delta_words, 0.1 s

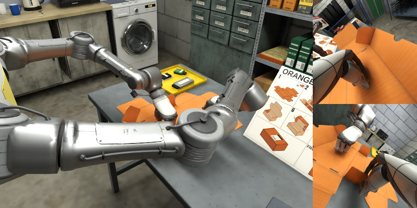R 203 612 796, -11 98 15, -54 -19 82, 9, tips 17 32 122, 19 68 123, 7 47 80, -11 43 71. L 17 666 804, 0 100 0, -61 0 80, 0, tips 19 -42 118, 21 -51 119, 8 -48 68, -12 -46 60. Base. Camera 667, -1 55 84, 100 3 0

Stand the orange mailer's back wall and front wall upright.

R right 2 down 6 away 1 tipaway 0 close 6t501505500i500496500m500500500r500500500 L left 2 down 11 away 1 tipaway 0t501485496i503512493m500500501r500500500 B500500500
